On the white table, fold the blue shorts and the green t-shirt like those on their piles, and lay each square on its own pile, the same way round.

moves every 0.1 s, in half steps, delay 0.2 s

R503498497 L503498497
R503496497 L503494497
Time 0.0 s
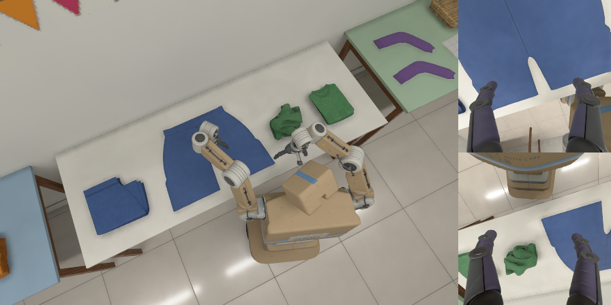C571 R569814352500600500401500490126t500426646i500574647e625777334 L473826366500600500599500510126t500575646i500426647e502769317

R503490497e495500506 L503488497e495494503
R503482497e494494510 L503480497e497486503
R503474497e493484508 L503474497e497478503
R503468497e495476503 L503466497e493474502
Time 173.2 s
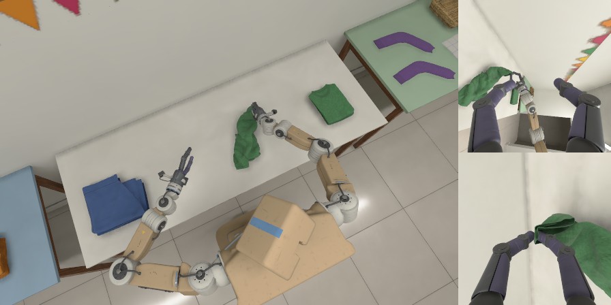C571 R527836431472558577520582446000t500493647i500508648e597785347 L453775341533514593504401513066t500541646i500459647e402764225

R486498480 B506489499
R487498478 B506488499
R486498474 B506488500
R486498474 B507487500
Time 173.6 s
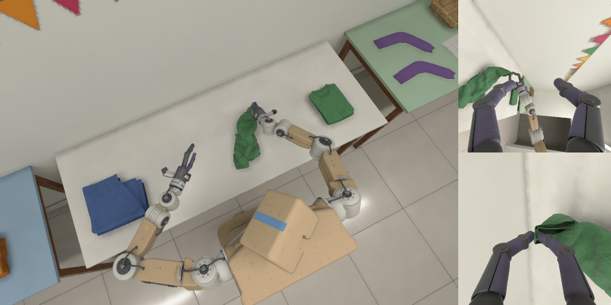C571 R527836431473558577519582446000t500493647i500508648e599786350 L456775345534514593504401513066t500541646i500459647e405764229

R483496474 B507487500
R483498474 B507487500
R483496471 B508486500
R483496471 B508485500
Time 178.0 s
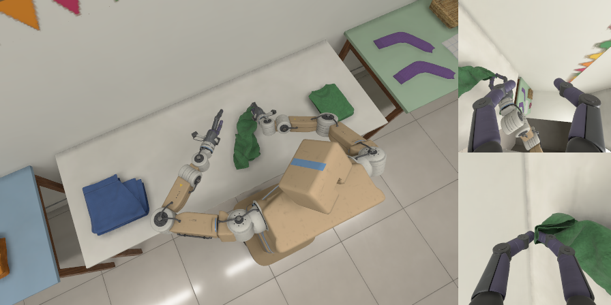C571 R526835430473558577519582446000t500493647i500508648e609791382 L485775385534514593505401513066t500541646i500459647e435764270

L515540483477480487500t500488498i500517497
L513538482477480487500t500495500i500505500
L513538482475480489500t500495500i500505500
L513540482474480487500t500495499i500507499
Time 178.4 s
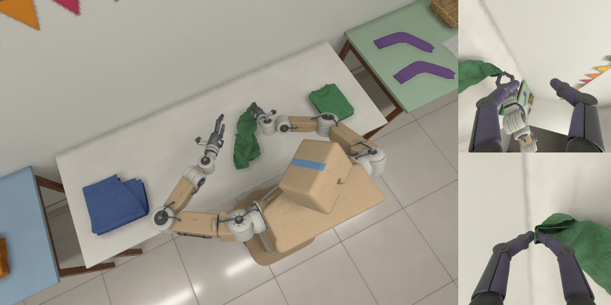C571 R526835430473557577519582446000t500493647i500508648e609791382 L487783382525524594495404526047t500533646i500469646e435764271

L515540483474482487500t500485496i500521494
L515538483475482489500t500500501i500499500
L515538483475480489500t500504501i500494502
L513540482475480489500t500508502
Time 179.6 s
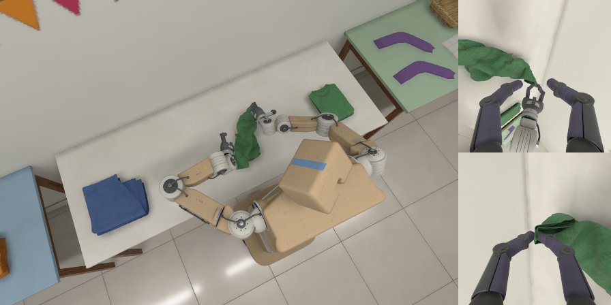C571 R526835431473558577519582446000t500493647i500508648e609791382 L493811372501567574452435559041t500529646i500472646e442755299

L516532490484472488500e542470555
L516532490485472490500e546470551
L516532490485472490500e546476548
L516532490486472488500e542480540
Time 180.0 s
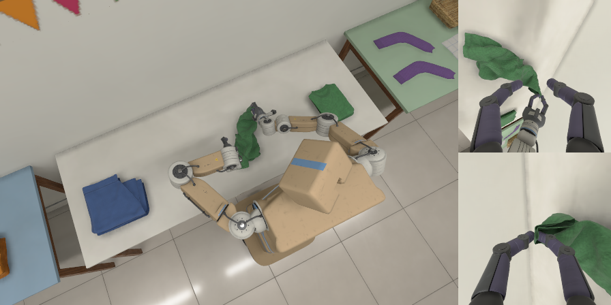C571 R526835430473558577519582446000t500493647i500508648e609791382 L495819369494576564435448556041t500529646i500472646e450749311

L515532489486472488500e539486534
L515532489486474488500e536488529
L515532489486474488500e534488525
L515532489486474488500e533496523
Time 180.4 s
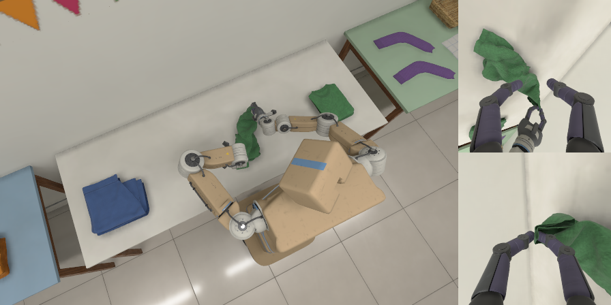C571 R526835430473558577519582446000t500493647i500508648e609791382 L498827367488583554421459545041t500529646i500472646e460744320

L515532489486472488500e524510518
L515532489486474488500e518522516
L514532491485474490500e517524515
Re497502500 L514532491486474488500e514524512
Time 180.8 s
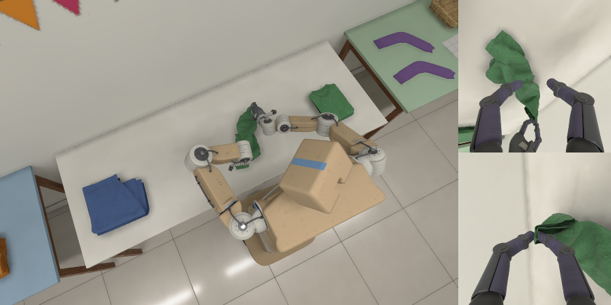C571 R526835431473558577519582446000t500493647i500508648e609791382 L501835365486589543410471531041t500529646i500472646e467743325

L514532491486474488500
L515532489486474488500
L514530491486474488500
L512532489486474488500
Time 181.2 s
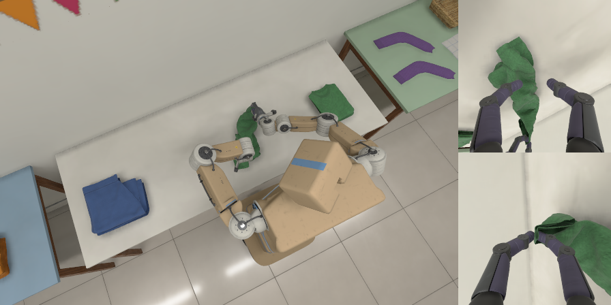C571 R526835431473558577519582446000t500493647i500508648e609791382 L503843363486594531403481515041t500529646i500472646e470748328

L512534489486472488500
L514532491488474489500
L514534491488474489500
L512534489486474488500
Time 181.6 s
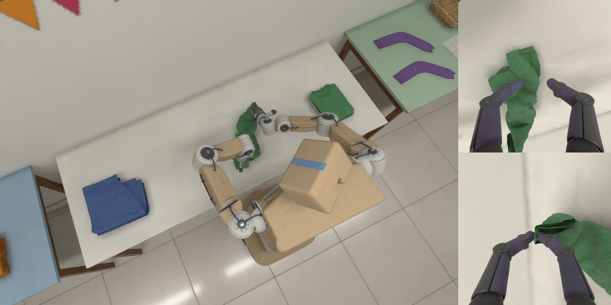C571 R526835431473558577519582446000t500493647i500508648e609791382 L506851361490598518401491496041t500529646i500472646e472754329

L511532491486472488500
L511528491488476489500
L508518494492486493500
hold
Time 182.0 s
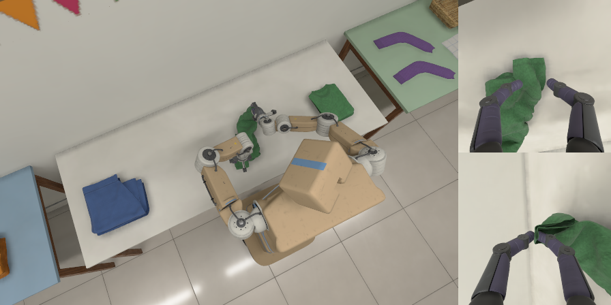C571 R526835431473558577519582446000t500493647i500508648e609791382 L509858359496600507403497477041t500529646i500472646e473761329

hold
hold
hold
L501508496t500498500i500504500
L502522494498500499500t500491498i500514497
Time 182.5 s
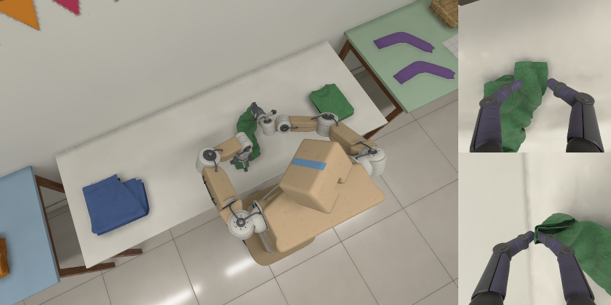C571 R526835431473558577519582446000t500493647i500508648e609791382 L509860359498600504404499473041t500529646i500472646e474764329

L502528494t500496500i500506499
L502526494498500499500t500489497i500516495
L501526493498500499500t500503501i500494501
L501526493497500497500i500493502
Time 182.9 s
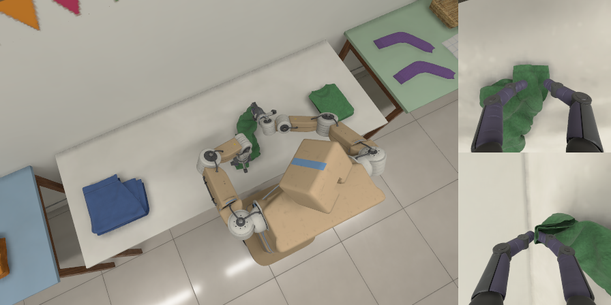C571 R526835431473558577519582446000t500493647i500508648e609791382 L510865358498600503404499473027t500523645i500480645e474767329

L502526494
L502524494497498500500
L501514496
L503502497500500500500
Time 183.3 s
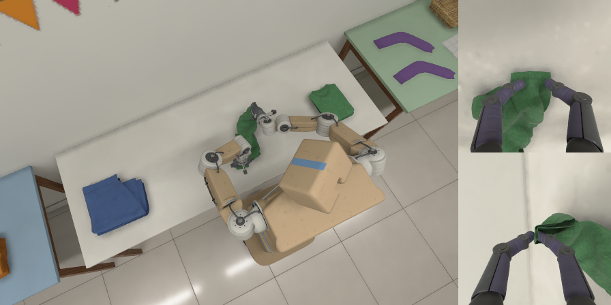C571 R526835431473558577519582446000t500493647i500508648e609791382 L510871357500600501404500473034t500526646i500475646e475771328

hold
hold
hold
hold
hold
L501498498
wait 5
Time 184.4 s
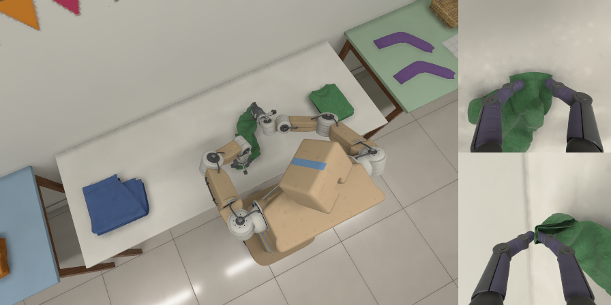C571 R526835431473558577519582446000t500493647i500508648e609791382 L510873357500600501404500473035t500526646i500475647e476772328

L501500498
L501502498
L500504497
L500504497
hold
L500502497
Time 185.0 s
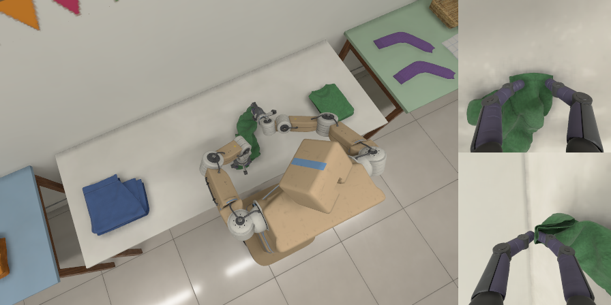C571 R526835431473558577519582446000t500493647i500508648e609791382 L510874357500600501404500473035t500526646i500475646e477773328

Li500498501
hold
hold
Li500497501
hold
L500504497t500501501
L500502497
Li500496502
hold
hold
Lt500501500
Li500496502
hold
Li500495502
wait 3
Lt500497499i500502500
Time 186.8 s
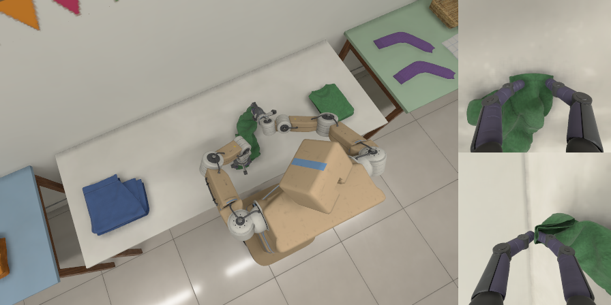C571 R526835431473558577519582446000t500493647i500508648e609791382 L510874357500600501404500473035t500527646i500475646e476773328

Lt500487496i500517495
Lt500479492i500530488
Lt500476490i500534484
Lt500485494i500522490
L501498496t500494499i500508498
L501500496t500498501i500503501
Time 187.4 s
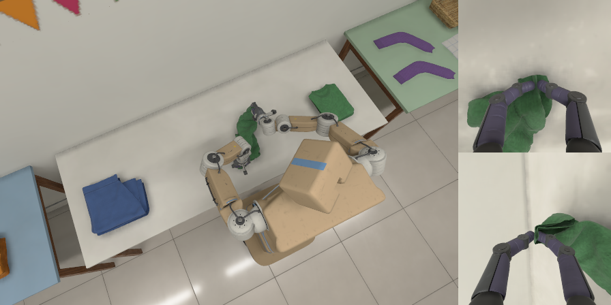C571 R526835431473558577519582446000t500493647i500508648e609791382 L510874357500600501404500473001t500511641i500494640e477773328

L500502497t500500502i500499502
L501504498t500501502i500498502
Lt500502502i500497502
L500504497i500496503
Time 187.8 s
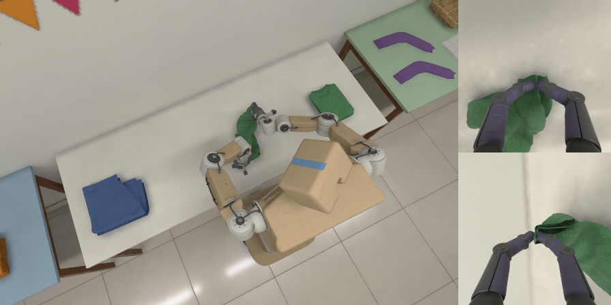C571 R526835431473558577519582446000t500493647i500508648e609791382 L510875357499600501404500473001t500511643i500493642e477774328

L500504497t500503502i500495503
L500502497
Lt500504502i500494503
Lt500503502i500497502
Lt500495498i500508497
L500502497t500488495i500518492
Lt500485493i500521489
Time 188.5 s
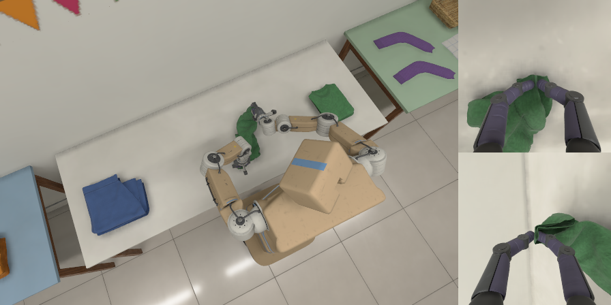C571 R526835431473558577519582446000t500493647i500508648e609791382 L510874357499600501404500473003t500512644i500492644e477773328

Lt500482492i500525486
Lt500481491i500526485
Li500527484
Lt500481490
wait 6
L501494498
L498482499
L498468499i500528483
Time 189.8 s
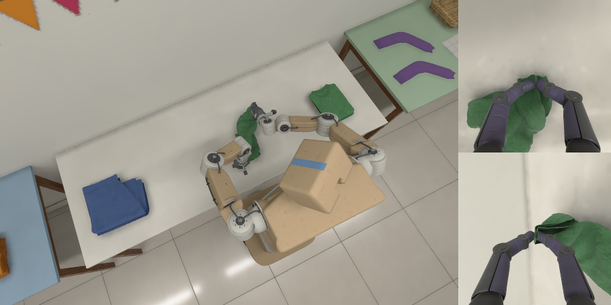C571 R526835431473558577519582446000t500493647i500508648e609791382 L510874357499600501404500473000t500510644i500493644e477773328

L498456499
L497454500
L499454502
L497454500
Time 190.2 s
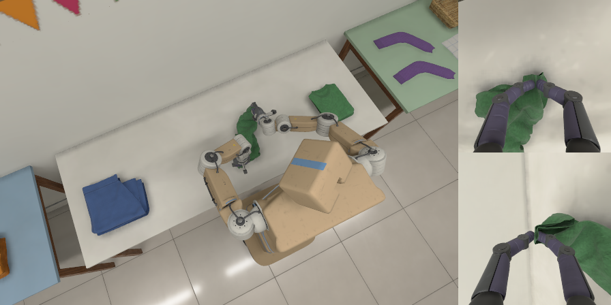C571 R526835431473558577519582446000t500493647i500508648e609791382 L509867357499600501404500473000t500510644i500494644e475770328

L489446504
L482440508
L479438508
L479436508e489446498
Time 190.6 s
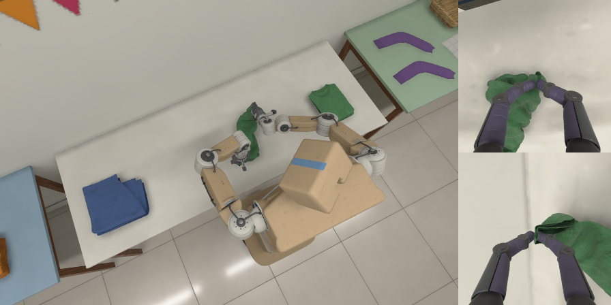C571 R526835431473558577519582446000t500493647i500508648e609791382 L507857358499600501404500473000t500510644i500494644e472763328

L479436508e493434499
L482442508e494442498
L490462505e498462499
L497486500e504488501
